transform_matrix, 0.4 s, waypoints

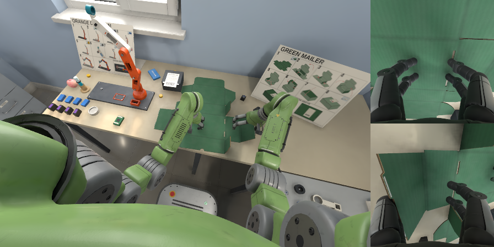R 524 -189 29, 2 35 -94, -10 93 34, 61, tips 19 -39 147, 18 38 147, -18 38 147, -18 -40 146. L 483 70 20, 18 -2 -98, -8 100 -3, 60, tips 18 38 147, 18 -38 146, -18 -38 147, -18 38 147. Base. Camera 93 15 716, 48 12 -87, 24 -97 0
right matrix: -0.995 -0.101 0.023 0.524 -0.087 0.934 0.346 -0.189 -0.057 0.342 -0.938 0.029; gripper: 0.061; thumb: 0.019 -0.039 0.147; index: 0.018 0.038 0.147; middle: -0.018 0.038 0.147; ring: -0.018 -0.040 0.146
left matrix: -0.981 -0.081 0.176 0.483 -0.085 0.996 -0.016 0.070 -0.174 -0.031 -0.984 0.020; gripper: 0.060; thumb: 0.018 0.038 0.147; index: 0.018 -0.038 0.146; middle: -0.018 -0.038 0.147; ring: -0.018 0.038 0.147
base: 0.000 0.000 0.000

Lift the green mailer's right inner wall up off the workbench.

right matrix: -0.995 -0.102 0.017 0.521 -0.089 0.930 0.357 -0.155 -0.052 0.354 -0.934 0.026; gripper: 0.060; thumb: 0.018 -0.038 0.147; ring: -0.018 -0.037 0.146
left matrix: -0.981 -0.086 0.174 0.481 -0.085 0.996 0.012 0.070 -0.174 -0.003 -0.985 0.007; gripper: 0.076; index: 0.018 -0.053 0.148
